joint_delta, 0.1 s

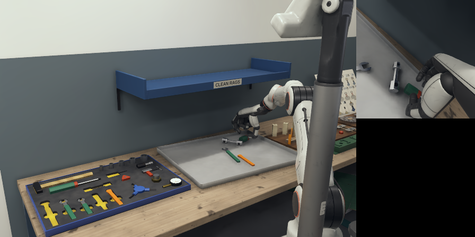R joints 31 42 63 28 59 -86, 792 -270 856, 13 5 -99, 94 31 13, 23, tips 24 35 155, 24 98 157, 9 62 106, -14 57 94, -30 55 85. Torso joints 344. Base. Camera -526 694 1436, 87 -39 -29, -41 -91 -1

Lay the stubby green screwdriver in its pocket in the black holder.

R499499501500498502499t500500501i500500500m500500499r500501500l500500500 B500500500
